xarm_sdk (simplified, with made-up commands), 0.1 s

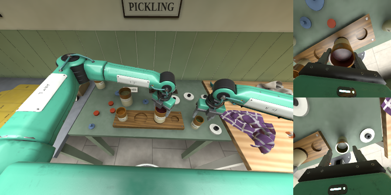R 427 -293 112, 1 0 -100, -23 -97 0, 69. L 455 -70 120, -1 0 -100, -63 -78 0, 71. Base. Camera 134 1 591, 67 2 -74, 3 -100 0
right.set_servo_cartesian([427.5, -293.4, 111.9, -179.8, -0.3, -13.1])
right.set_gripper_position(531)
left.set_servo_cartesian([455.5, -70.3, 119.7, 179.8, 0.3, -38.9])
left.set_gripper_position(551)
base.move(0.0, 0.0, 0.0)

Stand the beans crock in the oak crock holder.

right.set_servo_cartesian([427.4, -294.4, 102.9, -179.7, -0.3, -13.1])
left.set_servo_cartesian([456.3, -70.3, 119.8, 180.2, 0.0, -38.9])
left.set_gripper_position(479)
base.move(-0.1, 0.2, 0.0)
